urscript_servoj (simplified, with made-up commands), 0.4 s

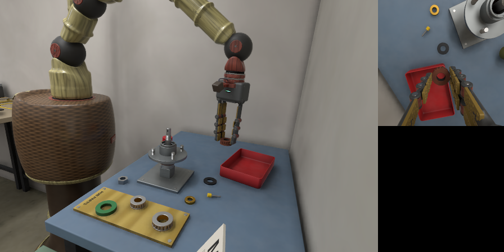R joints 23 36 23 69 0 52 -70, 672 -273 155, -1 0 -100, -73 68 1, 39. Torso joints 288. Base. Camera 522 -939 378, 3 96 -28, 100 -2 6
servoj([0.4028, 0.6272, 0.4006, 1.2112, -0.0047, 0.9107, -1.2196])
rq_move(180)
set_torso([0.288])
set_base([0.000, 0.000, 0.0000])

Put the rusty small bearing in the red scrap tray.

servoj([0.3643, 0.8416, 0.3483, 1.0151, -0.0011, 0.9321, -1.3356])
rq_move(254)
set_base([0.000, 0.000, 0.0002])
